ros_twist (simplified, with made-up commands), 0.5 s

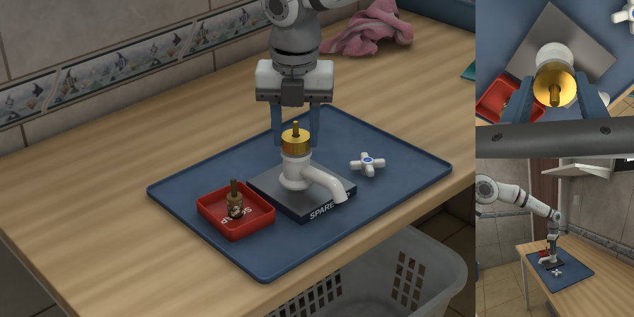R 633 -148 102, 0 0 -100, -95 -30 0, 43. Camera 247 750 698, 40 -74 -54, -89 -45 -6

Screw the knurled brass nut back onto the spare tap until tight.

twist: {linear: {x: 0.000, y: 0.001, z: -0.001}, angular: {x: -0.01, y: -0.01, z: -1.98}}
gripper: {position: 0.033}
